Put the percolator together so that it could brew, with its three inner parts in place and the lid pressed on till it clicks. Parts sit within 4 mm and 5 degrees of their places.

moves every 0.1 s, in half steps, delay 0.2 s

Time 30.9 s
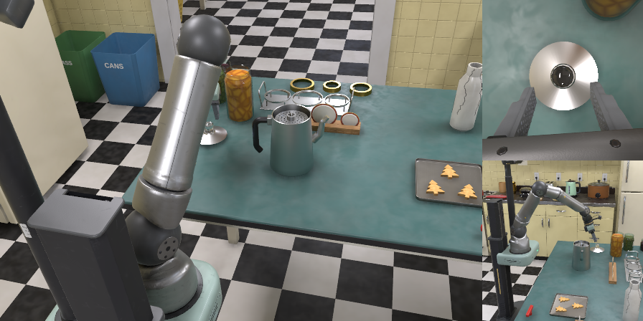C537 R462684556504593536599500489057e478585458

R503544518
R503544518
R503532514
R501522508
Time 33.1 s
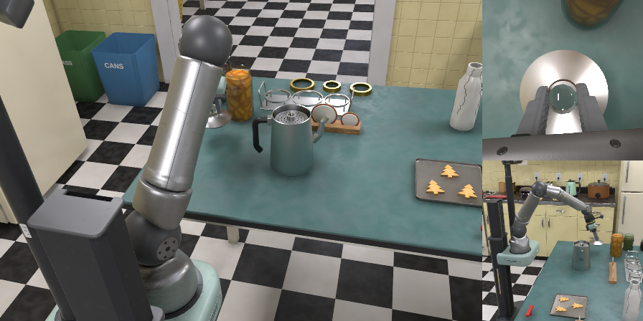C537 R469677557507593536598500480028e479585458

R561420459500520500500
R568430454500520500500
R576440449500520500500
R580448447500520500500
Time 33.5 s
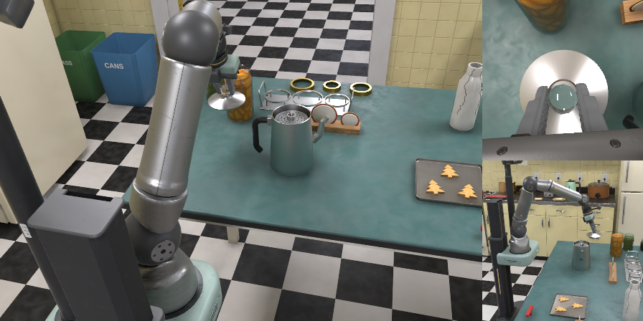C537 R482659549512593535594500466028e475578444

R584458445498520500500e485486459
R586464443498520500500e487490465
R589474440500518500500e487492469
R587486440500516498500
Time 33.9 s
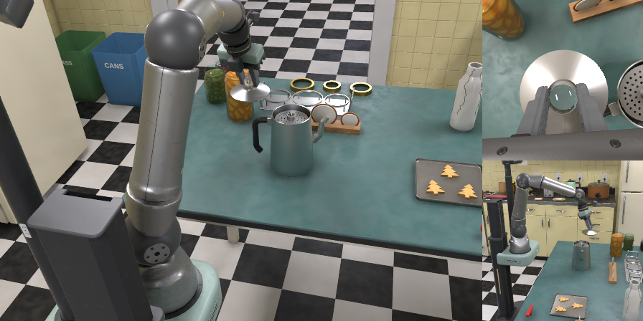C537 R500648537517593532588500453028e470574433

R584504443500514498500
R572518450500510500500
R549522466500506500500
R527522482500504500500
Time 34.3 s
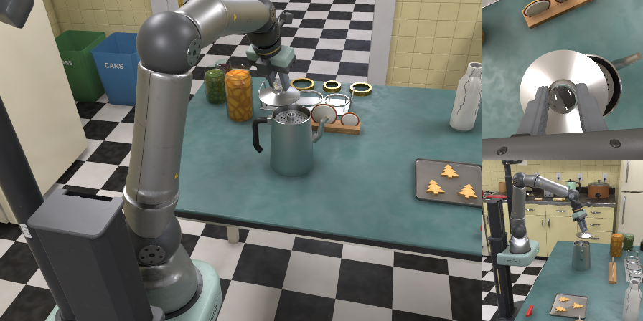C537 R518647525521593530582500443028e468572428

R509514493
R504504498
hold
hold
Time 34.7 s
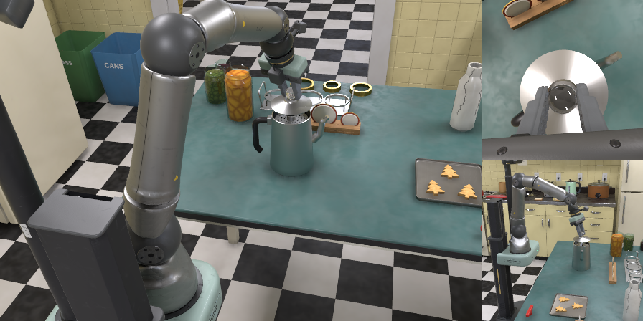C537 R524650521521593530581500441028e470573427

R498510500494500502500
R498522500491500507500
R502526502493500507500
R500520500494500504500
R498512500
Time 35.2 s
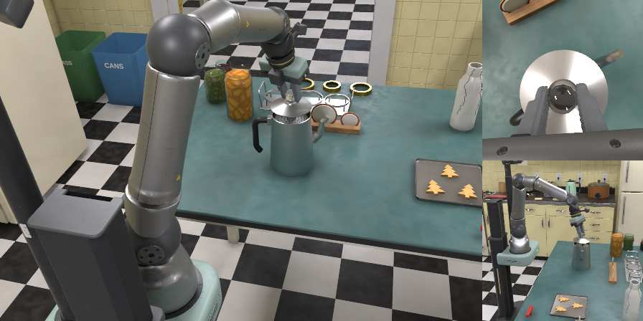C537 R524653521519595526581500441028e473574428

R500510500
R502506502
R502504504
R502502504502500498500
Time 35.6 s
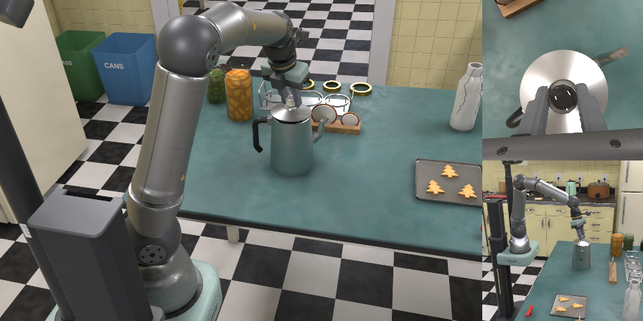C537 R524656521518596524581500441028e476575429

R502500502504500496500
R502502500506500496500
R500504500508500495500
R500504498506500496500
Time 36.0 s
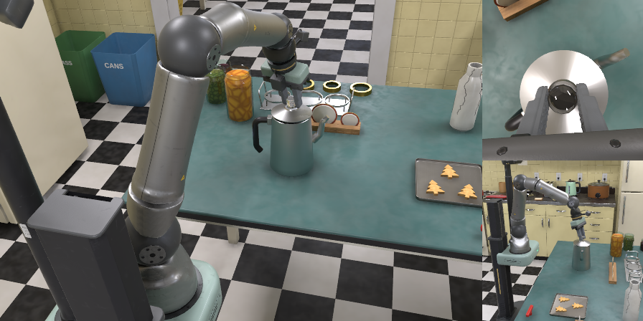C537 R524656522519595525581499441028e475575429

R498504498504500496500
hold
hold
hold
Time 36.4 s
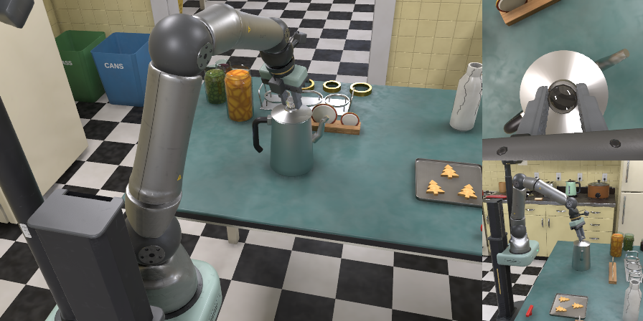C537 R524657521522593529581500441028e472573428

R500506500
R500512500
R500518500
R500522500
R500522500
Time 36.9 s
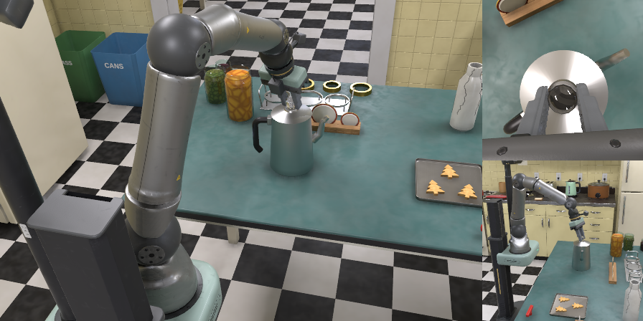C537 R524657521522593530581500441028e472573428

R500522500
hold
hold
R500510500
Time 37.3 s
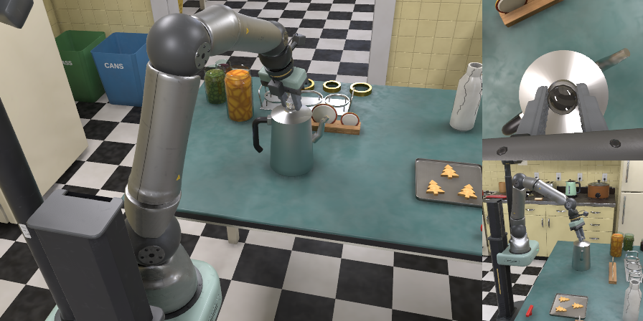C537 R524658521523593530581499441029e472573428

R500504500498500502529e512504497
R500502500e512502497
Re506500499
hold
R500498500500500502503
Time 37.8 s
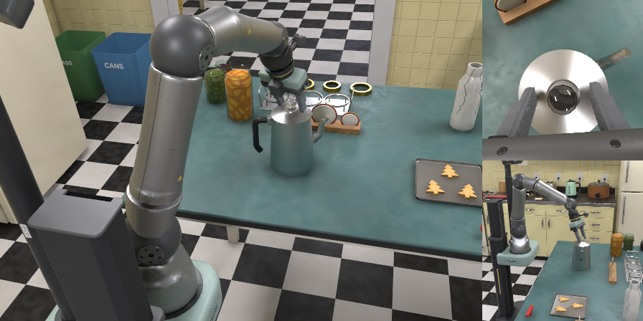C537 R524658521522593529581499441057e473574427

R498484498
R496466496500500500508
R491438491
R491414487500500500508
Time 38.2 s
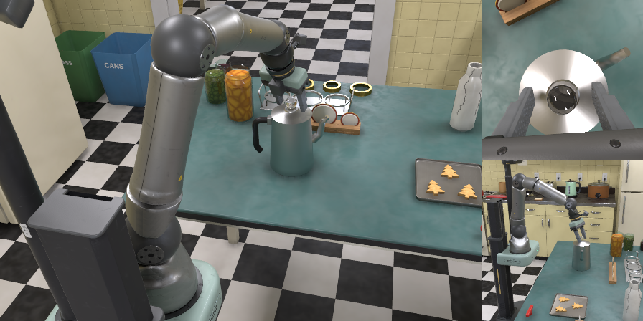C537 R524657521521593529581500441060e473573427

R489402485
R489408487500500500503
R493430489
R495456492
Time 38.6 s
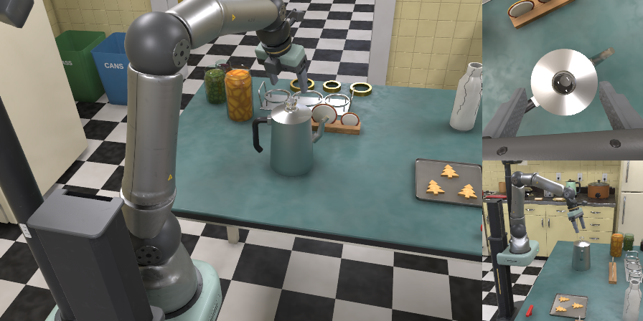C537 R522640518522593530581500441076e463571425

R498480498
hold
hold
hold
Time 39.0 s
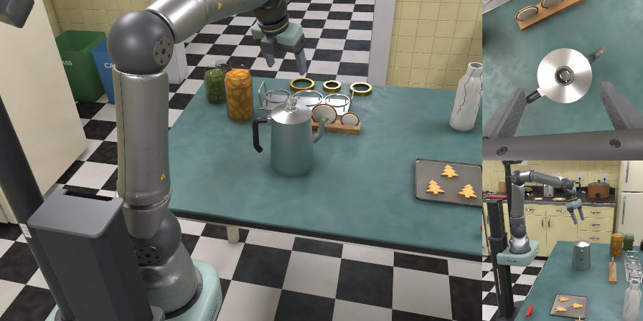C537 R520629517522593530581500441079e458570424

hold
hold
hold
hold
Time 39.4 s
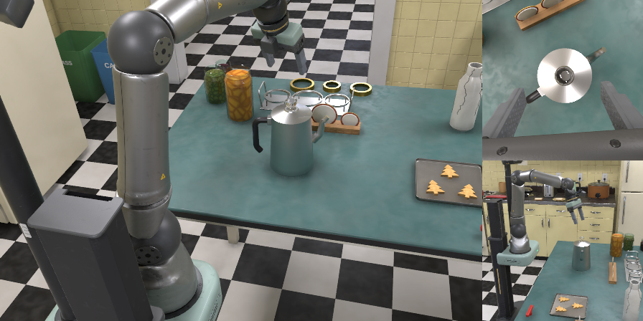C537 R520629517522593530581500441079e458570424

hold
hold
hold
hold
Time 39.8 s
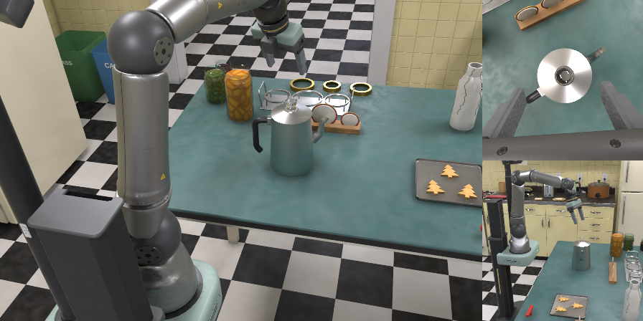C537 R520629517522593530581500441079e458570424

done
